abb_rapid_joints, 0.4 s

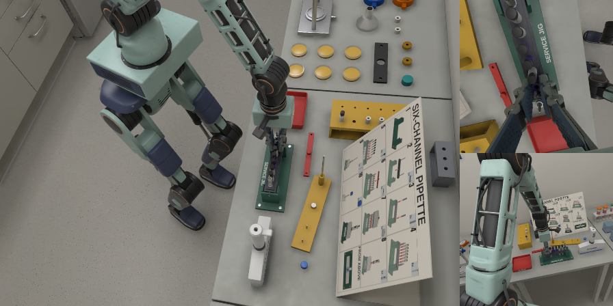R joints 9 36 7 117 -9 28 74, 461 -18 97, 0 0 -100, -93 -37 0, 12. Torso joints 380. Base. Camera 808 -535 1079, -38 37 -85, 83 55 -13
MoveAbsJ [8.7,35.5,7.5,116.7,-9.1,28.3,73.8], vmax, fine, tool0;
g_MoveTo 12.5;
Set_torso [380.4];
Set_base [0.0,0.0,0.0];

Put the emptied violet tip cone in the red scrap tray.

MoveAbsJ [8.9,34.0,7.7,116.9,-8.8,29.5,73.5], vmax, fine, tool0;
g_MoveTo 8.4;
Set_base [-0.2,-0.1,0.0];
